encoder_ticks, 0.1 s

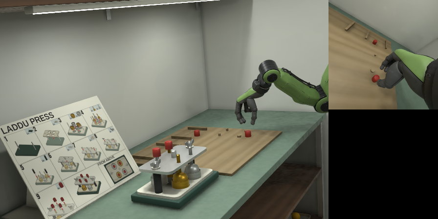R joints 6 31 125 -110 58, 437 -349 74, 0 0 -100, 57 -82 0, 32, tips 15 23 124, 24 70 125, 6 71 125, -10 40 66. Torso joints 730. Base. Camera 929 1354 521, -10 -97 -21, -99 12 -10
2114,2397,3470,798,2705,32,15,23,124,24,70,125,6,71,125,-10,40,66,730,0,0,2048

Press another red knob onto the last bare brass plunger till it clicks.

2080,2391,3443,869,2697,33,15,23,124,23,69,125,6,70,125,-10,40,66,730,0,0,2048
